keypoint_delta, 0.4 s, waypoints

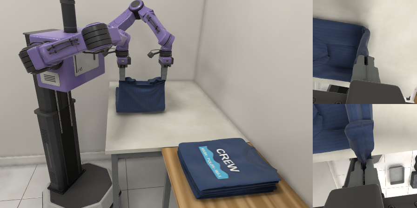R -164 409 1153, 0 100 0, 22 0 -98, 7. L 64 409 1203, 0 100 0, 22 0 -98, 4. Base. Camera 638, 2 44 90, 100 -6 0

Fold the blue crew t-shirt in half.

R501500498499500496497500504 L501500498497500504499500496 B500500502
